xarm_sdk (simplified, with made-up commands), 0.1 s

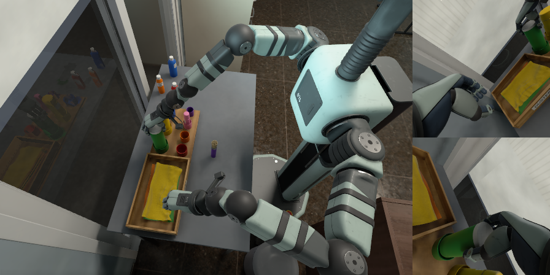R 667 -52 149, 4 -4 -100, 99 17 3, 50, tips 13 5 105, 18 67 106, 4 68 106, -10 64 103. L 564 277 257, 13 -5 -99, -96 25 -14, 24, tips 12 -21 104, 17 -58 105, 3 -58 105, -10 -58 102. Base. Camera 500 461 971, -5 -50 -87, -100 7 1
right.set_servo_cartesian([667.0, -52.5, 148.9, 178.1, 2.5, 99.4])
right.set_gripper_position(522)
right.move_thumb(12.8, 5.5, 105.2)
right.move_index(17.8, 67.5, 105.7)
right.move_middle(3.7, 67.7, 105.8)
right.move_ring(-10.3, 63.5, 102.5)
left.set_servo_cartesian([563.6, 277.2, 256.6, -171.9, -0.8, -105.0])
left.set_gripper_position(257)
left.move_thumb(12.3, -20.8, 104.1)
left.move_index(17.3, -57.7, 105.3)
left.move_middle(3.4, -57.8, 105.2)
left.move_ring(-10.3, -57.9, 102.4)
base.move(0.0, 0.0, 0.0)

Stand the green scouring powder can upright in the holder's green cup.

right.set_servo_cartesian([666.2, -52.4, 144.3, 178.1, 2.5, 99.4])
right.set_gripper_position(363)
right.move_thumb(13.1, 25.0, 103.6)
right.move_index(17.6, 59.3, 104.8)
right.move_middle(3.7, 54.8, 102.8)
right.move_ring(-10.2, 63.7, 102.4)
left.set_servo_cartesian([563.6, 277.1, 256.6, -171.9, -0.7, -104.9])
left.set_gripper_position(262)
left.move_thumb(12.8, -20.0, 104.7)
left.move_index(17.3, -58.2, 105.2)
left.move_middle(3.4, -58.5, 105.8)
left.move_ring(-10.3, -57.3, 101.9)
